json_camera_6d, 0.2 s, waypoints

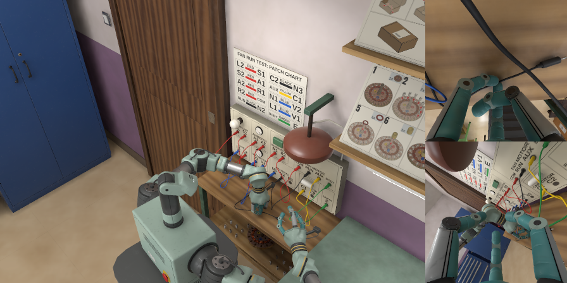R 312 291 1700, -9 -73 68, 6 68 73, 40, tips 0 -28 146, 24 14 147, -24 14 147. L 230 336 2007, 12 78 61, 92 14 -36, 12, tips 0 -28 100, 6 -1 141, -7 -1 141. Base. Camera 1551, -7 -77 -63
{"right": {"position": [0.312, 0.291, 1.700], "rotation": [0.995, -0.102, 0.019, 0.056, 0.681, 0.730], "gripper": 0.040, "thumb": [0.000, -0.028, 0.146], "index": [0.024, 0.014, 0.147], "middle": [-0.024, 0.014, 0.147]}, "left": {"position": [0.230, 0.336, 2.007], "rotation": [0.364, -0.609, 0.705, 0.923, 0.136, -0.359], "gripper": 0.012, "thumb": [0.000, -0.028, 0.100], "index": [0.006, -0.001, 0.141], "middle": [-0.007, -0.001, 0.141]}, "base": [0.000, 0.000, 0.000]}

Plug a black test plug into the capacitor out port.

{"right": {"position": [0.312, 0.291, 1.700], "rotation": [0.995, -0.102, 0.019, 0.056, 0.681, 0.731], "gripper": 0.040, "thumb": [0.000, -0.029, 0.146], "index": [0.024, 0.014, 0.147], "middle": [-0.024, 0.014, 0.147]}, "left": {"position": [0.230, 0.336, 2.008], "rotation": [0.364, -0.609, 0.705, 0.923, 0.136, -0.359], "gripper": 0.000, "thumb": [0.000, -0.028, 0.102], "index": [-0.001, 0.001, 0.137], "middle": [0.001, 0.001, 0.137]}, "base": [0.000, 0.000, 0.000]}
